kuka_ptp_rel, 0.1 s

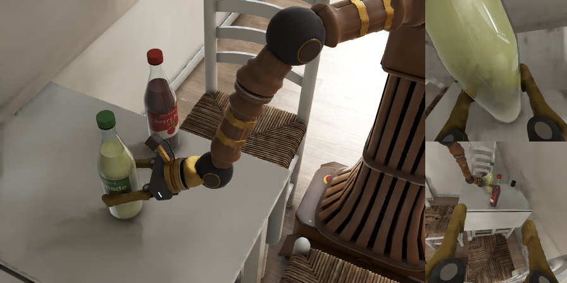R joints 128 36 51 125 90 -9 21, 418 30 1143, 22 92 -33, 96 -26 -7, 100. L joints 101 51 -8 73 143 -53 14, 519 679 871, 89 35 -30, 36 -93 0, 73. Torso joints 424. Camera 49 1150 1684, 32 -60 -74, -89 -46 -1

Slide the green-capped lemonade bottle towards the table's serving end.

R: PTP_REL {A1 0.01, A2 0.00, A3 -0.02, A4 -0.01, A5 -0.07, A6 -0.02, A7 0.07}
L: PTP_REL {A1 1.66, A2 0.74, A3 -1.09, A4 3.05, A5 1.13, A6 -1.56, A7 -1.91}
L: GRIP(63.6)
